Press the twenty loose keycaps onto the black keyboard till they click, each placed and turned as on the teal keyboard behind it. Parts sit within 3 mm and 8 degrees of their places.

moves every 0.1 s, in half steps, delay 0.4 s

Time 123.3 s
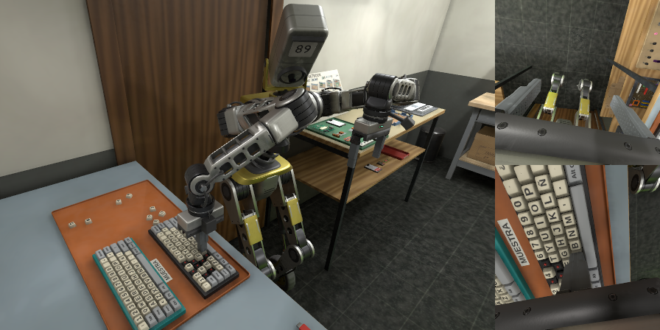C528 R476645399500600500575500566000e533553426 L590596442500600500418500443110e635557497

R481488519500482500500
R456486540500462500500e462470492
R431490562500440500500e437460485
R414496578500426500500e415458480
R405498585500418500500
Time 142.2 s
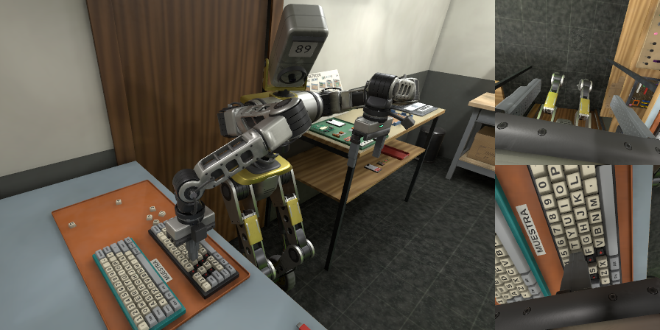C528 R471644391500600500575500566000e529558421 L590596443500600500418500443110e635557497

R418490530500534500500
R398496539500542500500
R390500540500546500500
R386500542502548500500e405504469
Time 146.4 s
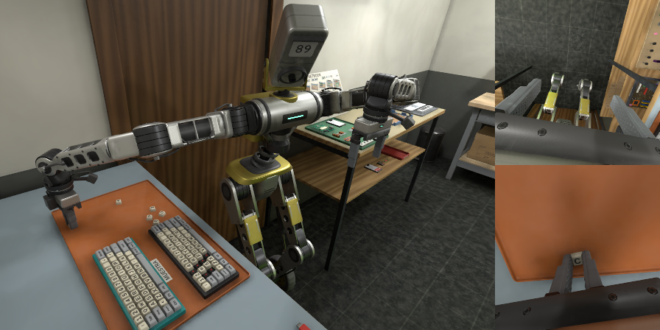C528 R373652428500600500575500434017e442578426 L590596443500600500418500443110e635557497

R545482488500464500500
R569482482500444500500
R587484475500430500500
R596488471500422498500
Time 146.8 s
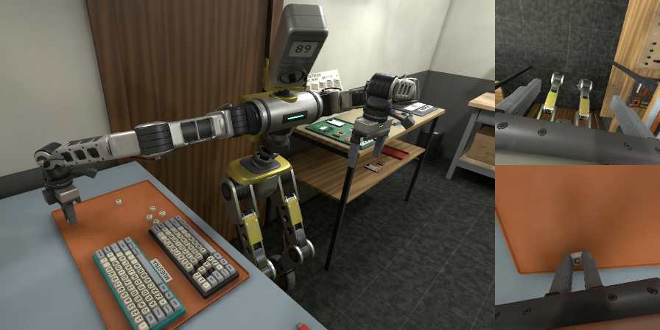C528 R374647428500600500577500437017e444576424 L590596443500600500418500443110e635557497

R600492471500420498500
R600496471502418500500
R600500471502418500500
R600500471500418500500
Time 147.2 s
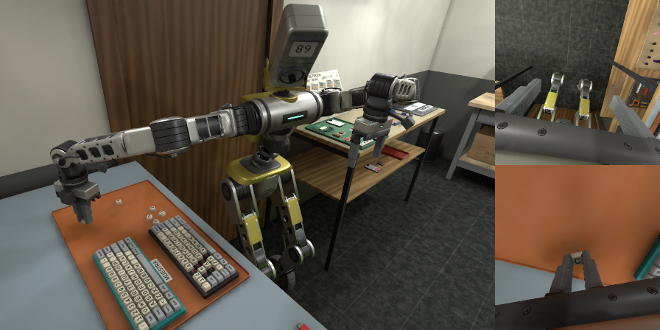C528 R389644423499600500597500474017e456570417 L590596443500600500418500443110e635557497

R600500471500420498500
R600500471500420500500
R600500469500418500500
R600498469500418500500
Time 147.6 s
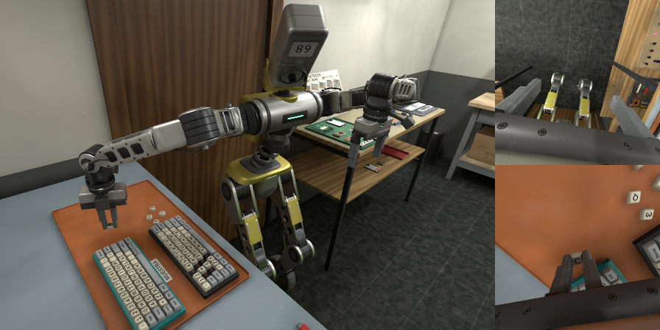C528 R411643417500600500594500534017e475562411 L590596443500600500418500443110e635557497

R598500471500418500500
R598500471500420500500
R600500471500420498500
R600500471500420498500e564474533
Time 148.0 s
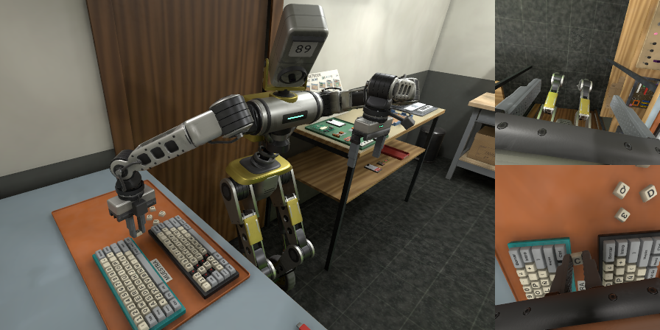C528 R432643410500600500559500581017e494555412 L590596443500600500418500443110e635557497

R598500471500420500500e562476535
R598500471500420500500e560480537
R592502473500426500500
R579504476500436500500
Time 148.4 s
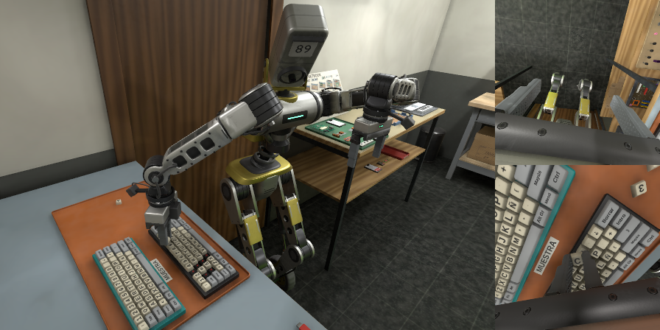C528 R453643404500600500503500600017e510549417 L590596443500600500418500443110e635557497

R555504485500456500500
R530506492500474498500
R512510497
R502510498500498500500
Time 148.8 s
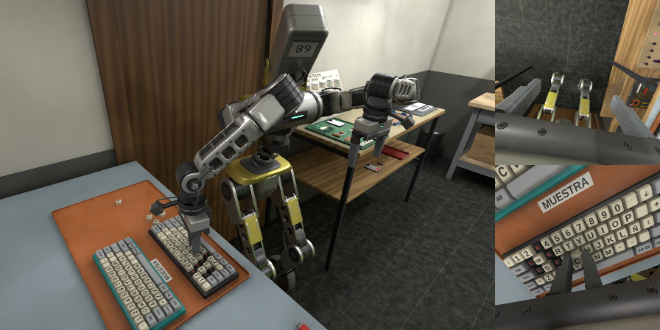C528 R471643399500600500454500589017e523545424 L590596443500600500418500443110e635557497

R500506500
R500502500
hold
hold
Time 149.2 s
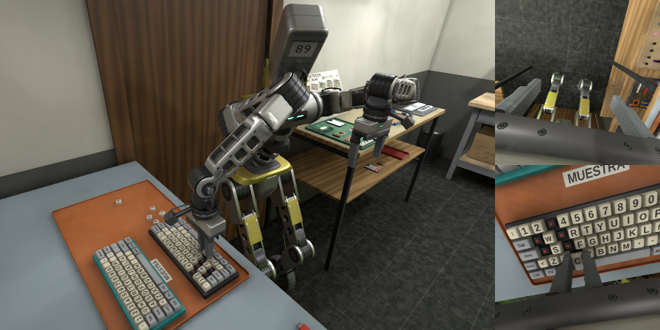C528 R479645396500600500435500576017e527545427 L590596443500600500418500443110e635557497

R500500500500500500510
R500500500500500500505
hold
hold
R500498500
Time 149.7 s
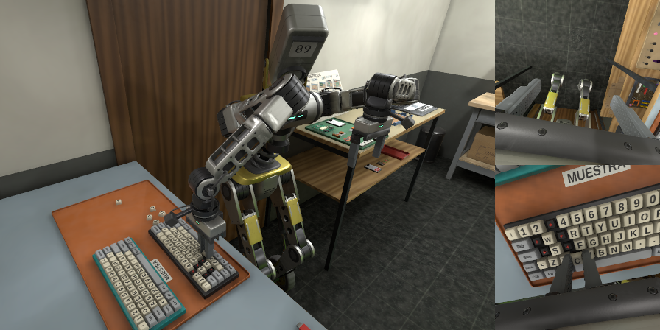C528 R479646396500600500435500576017e527546426 L590596443500600500418500443110e635557497

R500494500
R502494498
hold
R500500500
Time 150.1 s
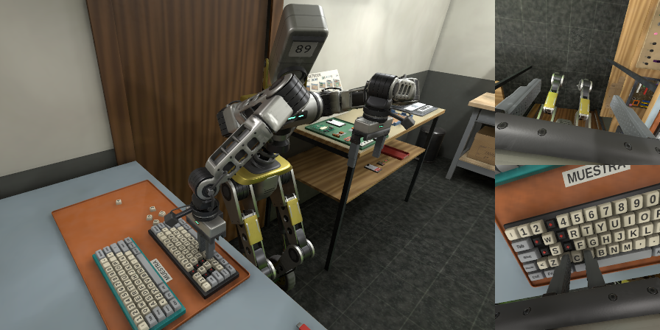C528 R479646396500600500435500576022e527546426 L590596443500600500418500443110e635557497

hold
hold
R500500500500500500478
hold
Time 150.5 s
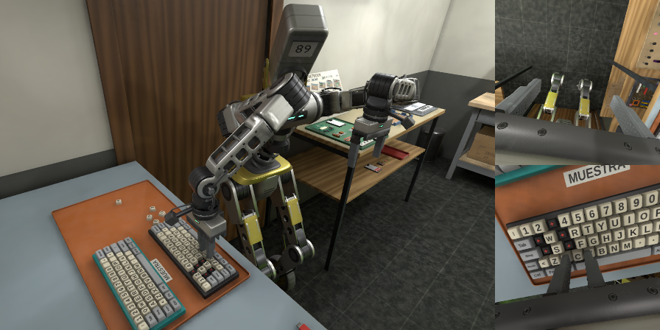C528 R479645396500600500435500576022e527545427 L590596443500600500418500443110e635557497

hold
hold
R500504500
R500510500
R500516500
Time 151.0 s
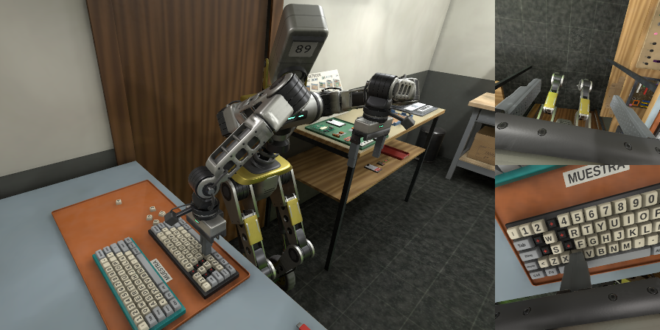C528 R479645396500600500435500576000e527545427 L590596443500600500418500443110e635557497

R500524500
R500528500
R500528500
R500516500
R500498500
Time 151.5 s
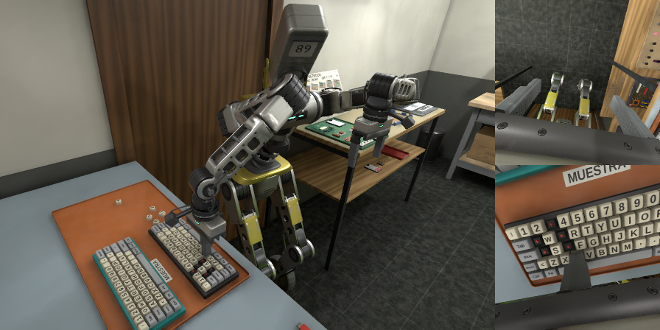C528 R479646396500600500435500576000e527546426 L590596443500600500418500443110e635557497

R500488500
R500486500
hold
hold
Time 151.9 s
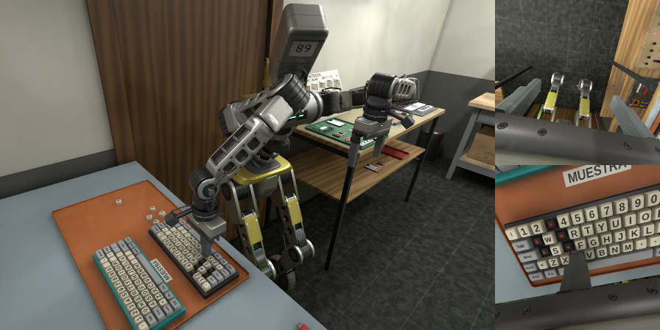C528 R479646396500600500435500576000e527546426 L591596443500600500418500443110e635557497

hold
R494494508500504500525
R485488519500510500500
R464486540500524500500
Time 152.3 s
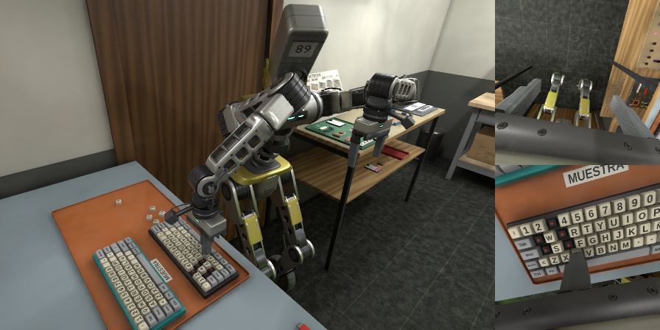C528 R479644396500600500435500576000e528545427 L590596443500600500418500443110e635557497

R445490563500538500500
R430496578500548500500e452478490
R421498586500552500500
R419500592500554500500
